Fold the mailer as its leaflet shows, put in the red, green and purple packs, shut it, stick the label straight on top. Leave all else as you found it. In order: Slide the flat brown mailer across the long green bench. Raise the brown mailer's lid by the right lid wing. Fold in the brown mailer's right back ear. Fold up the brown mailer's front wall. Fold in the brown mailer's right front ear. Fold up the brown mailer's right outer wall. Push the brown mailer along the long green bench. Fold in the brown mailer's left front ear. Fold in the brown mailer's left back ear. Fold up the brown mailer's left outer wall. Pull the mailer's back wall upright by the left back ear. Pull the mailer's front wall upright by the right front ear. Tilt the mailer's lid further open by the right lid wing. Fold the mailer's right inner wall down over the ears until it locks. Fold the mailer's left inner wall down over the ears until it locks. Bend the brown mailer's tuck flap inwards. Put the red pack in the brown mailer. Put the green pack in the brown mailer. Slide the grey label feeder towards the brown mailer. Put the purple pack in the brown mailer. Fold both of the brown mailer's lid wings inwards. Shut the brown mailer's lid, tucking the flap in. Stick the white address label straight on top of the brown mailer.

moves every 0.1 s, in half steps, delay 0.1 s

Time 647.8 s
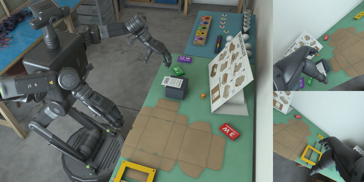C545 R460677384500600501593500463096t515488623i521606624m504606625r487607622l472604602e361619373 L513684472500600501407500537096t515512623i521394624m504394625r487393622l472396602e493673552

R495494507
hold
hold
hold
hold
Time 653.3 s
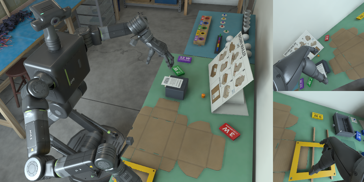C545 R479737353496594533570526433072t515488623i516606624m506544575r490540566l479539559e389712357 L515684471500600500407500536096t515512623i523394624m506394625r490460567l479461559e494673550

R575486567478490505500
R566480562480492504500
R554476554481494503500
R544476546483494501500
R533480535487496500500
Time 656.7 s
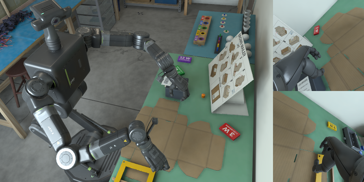C545 R502749372489599509575514436028t516517607i516577608m506544574r490540566l479539560e412717370 L538736460488599506411486544043t515482624i524424625m506423626r490460566l479461560e493694542

R498518501 L501552502
R498516501 L498544501
R498510501 L498534501
R498504501500502500500 L498520501
hold
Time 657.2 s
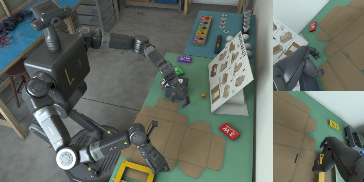C545 R502753372489599509575514436029t516517607i516577608m506544575r490540566l479539560e412719371 L539748460488599506412486545045t515483624i524423625m506423626r490460566l479461560e491699541

hold
hold
hold
hold
L497496503
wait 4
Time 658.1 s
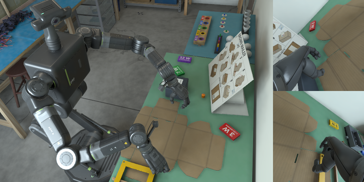C545 R502754372489599509575514435029t516517607i516577608m506544575r490540566l479539560e412719371 L539749460488599506412486545045t515483624i524423625m506423626r490460566l479461560e491700541

R502502499495498504500 L497500500
R506504498489496509500 L497504500
R509506498485496513500 L496508501
R509506498483496514500 L496508501
R509508498483496514500 L496508501
R509506498483496514500 L496506501
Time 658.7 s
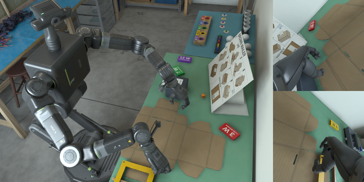C545 R503755371482598501575514436029t516517607i516577608m506544575r490540566l479539560e416717373 L538750460488599506412486545045t515483624i524423625m506423626r490460566l479461560e491701541

R504508499488498510500 L496508501
R502508499 L498510501
R498510501 L498510501
R498510501 L498510501
R498510501 L497510500
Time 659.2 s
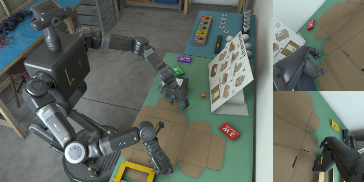C545 R504757370475597493575514435029t516517607i516577608m506544575r490540566l479539560e420716376 L538753460488599506412486545045t515483624i524423625m506423626r490460566l479461560e490702541

R497512500 L498512501
R498512501 L498512501
R498498501 L498498501
hold
hold
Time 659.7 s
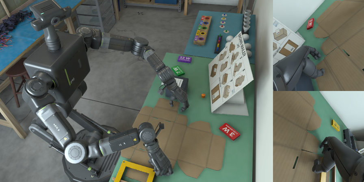C545 R504759370476597492575514435029t516517607i516577607m506544575r490540566l479539560e420717376 L538755460488599506412486545045t515483624i524423625m506423626r490460566l479461560e490703541

hold
hold
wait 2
R496498508498500501500 L498498504
R494498515 L495500507
R491500523498500501500 L493500511
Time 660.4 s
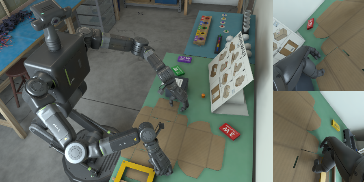C545 R504759371475597492575514435029t516517607i516577608m506544575r490540566l479539560e420717376 L538755460488599506412486545045t515483624i524423625m506423626r490460566l479461560e490703541

R486500527498500501500 L490500513
R479500528 L490498513
R475500526i500499500 L486498514
R467500523 L480498517m500500499
R461500520 L470498517
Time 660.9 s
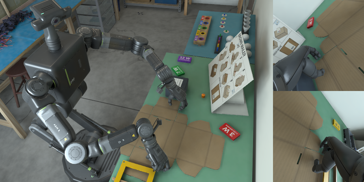C545 R501759376475596491575514435029t516517607i516578608m506544575r490540566l479539560e418719376 L536755463488599506412486545045t515483624i524423625m506423626r490460566l479461560e490703544

R456500519 L458498522
R452498520i500499500 L448498523
R449498520 L443498525
R450498521 L440498525
R450498519i500499500 L440498525i500502500
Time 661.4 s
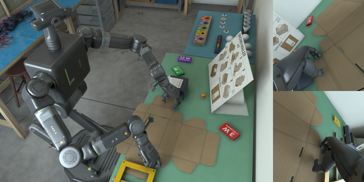C545 R491759381475596491575514435029t516517607i516577607m506544575r490540566l479539560e411722374 L527755468488599506412487545045t515483624i524422625m506423625r490460566l479461560e487705552

R452498520 L440498525e490498535
R455498518 L446498522
R460498518 L452498520
R473498518e486500493 L465488514
R486498517 L477478507498502501500
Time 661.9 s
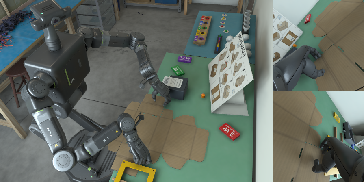C545 R480759385475596491575514435029t516517607i516577608m506544575r490540566l479539560e404725372 L514755473488599506412487545045t515483624i524423625m506423625r490460566l479461560e485705560

R499498524 L479466500498510501500
R507498530 L469466495497520500500i500499500
R514498541 L448474491497530497500
R515500545 L431486493496536495500
R516500547 L421496493496538495500
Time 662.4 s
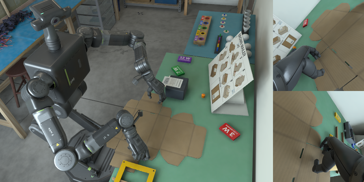C545 R480759391474596492575514435029t516517607i516577608m506544575r490540566l479539560e406725373 L506749473489599506417488554045t515483624i524423625m506423625r490460566l479461560e484703563

R516500547 L418498493493540495500
R514500541 L418498490493540495500
R510500533 L420498492495540497500
R507500523 L420498492495540497500e495498512
Ri500501500 L420498492495540497500
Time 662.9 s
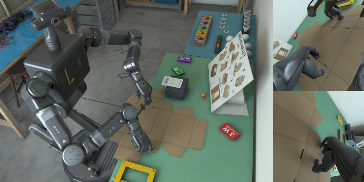C545 R484759401474596491575514435029t516517607i516577607m506544575r490540566l479539560e413727380 L488748471495600504438494578045t515483624i524423625m506423625r490460566l479461560e482705567

L420496492493540495500
L423498492495540497500
Ri500500501 L431498493495536497500
L445498494496528498500
R500498500 L465498496497516500500
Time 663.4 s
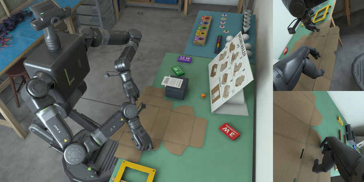C545 R484759402475596491575514435029t516517607i516577607m506544575r490540566l479539560e414728381 L470748469499600501466499594045t515483624i524423625m506423625r490460566l479461560e481705569

hold
L497498500500502500500
hold
hold
hold
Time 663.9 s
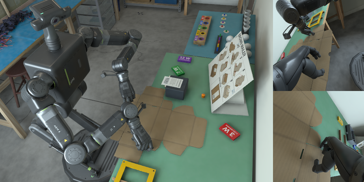C545 R484759402475596491575514435029t516517607i516577608m506544575r490540566l479539560e414727381 L466748469500600500474500596045t515483624i524423625m506423625r490460566l479461560e481706568

hold
hold
L499500498
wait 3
R507478496502498499500
R519458492504496499500
R542442485510494497500
R564444483515490496500 L498500501
